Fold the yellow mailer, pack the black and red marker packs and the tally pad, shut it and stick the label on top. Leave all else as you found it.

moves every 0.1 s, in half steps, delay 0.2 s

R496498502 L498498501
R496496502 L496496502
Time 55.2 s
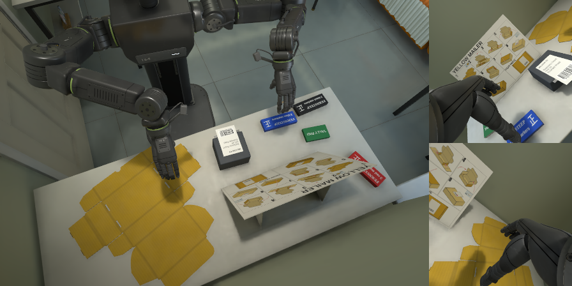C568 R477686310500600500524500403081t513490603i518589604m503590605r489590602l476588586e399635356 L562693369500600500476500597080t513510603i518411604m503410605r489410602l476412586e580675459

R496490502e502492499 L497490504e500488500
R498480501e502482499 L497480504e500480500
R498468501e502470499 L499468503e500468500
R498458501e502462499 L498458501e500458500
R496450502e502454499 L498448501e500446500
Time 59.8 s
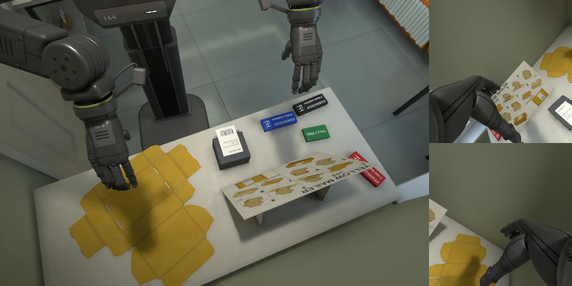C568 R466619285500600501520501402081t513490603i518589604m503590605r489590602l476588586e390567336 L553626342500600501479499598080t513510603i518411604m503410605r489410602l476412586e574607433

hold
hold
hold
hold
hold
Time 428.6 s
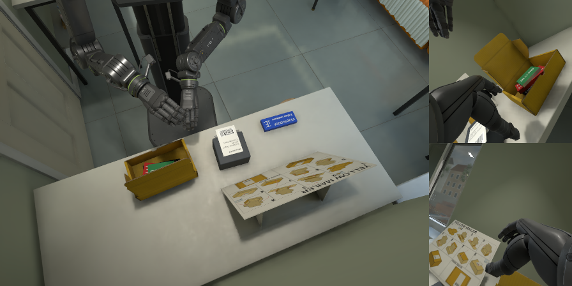C568 R484658336568569476540437433052t513507605i518572605m504572605r490572602l476574592e397679406 L483711358500592461499539592075t513505604i518420607m503417606r489416602l477419589e523677460

hold
L498500501
hold
hold
hold
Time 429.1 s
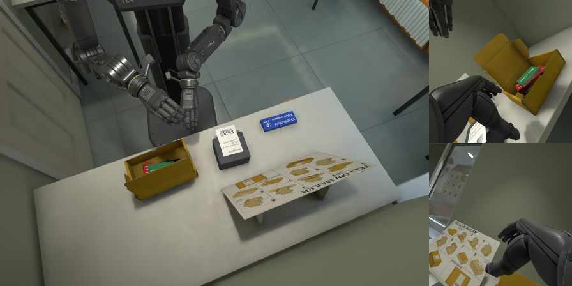C568 R484658336568569476540437433052t513507605i518572605m504572605r490572602l476574592e398683404 L483711358500592461499539592075t513505604i518420607m503417606r489416602l477419589e524681460

hold
L502504504502504499500
L504512504506510499500e518502495
L511524504511518499500e530500489
L518534504514528497500e544496485
L526536503517536498500e557490480
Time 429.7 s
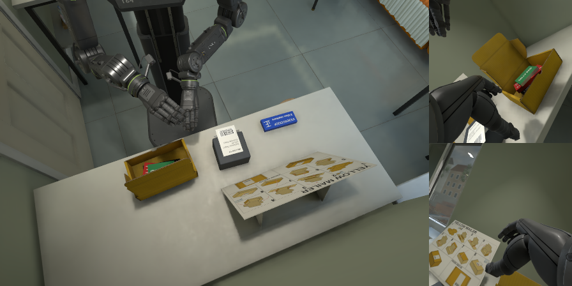C568 R484658336568569476540437433052t513507605i518572605m504572605r490572602l476574592e398683404 L483713358499593463503537593075t513505604i518420607m503417606r489416602l477419589e525681459

L537534502516540501500e569482476
L546524497513542503500e579476474
L553510493509542504500e582470472
L559496488504538507500e581468470
L563482482501532511500e576464473
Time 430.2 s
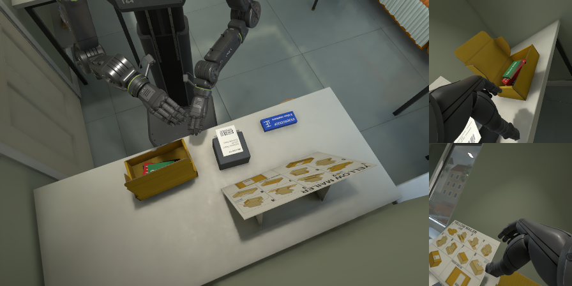C568 R484658336568569476540437433052t513507605i518572605m504572605r490572602l476574592e399683404 L490720358491596475529527592075t513505604i518420607m503417606r489416602l477419589e537679455

L562470476495526512500e568464475
L558462473492520511500e558464477
L548464476491512509500e547468483
L536470482492508506500e534476487
L521480489496504504500e519486493
